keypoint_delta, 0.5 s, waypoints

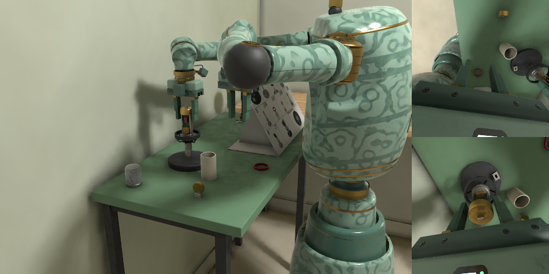R -75 361 1250, 0 100 0, 86 0 -51, 53. L 82 307 1062, -1 100 0, -76 -1 65, 37. Base. Camera 528, -1 33 94, 100 3 0

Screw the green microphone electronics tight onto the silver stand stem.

R500500500497499427500499570 L500500500 B500500500
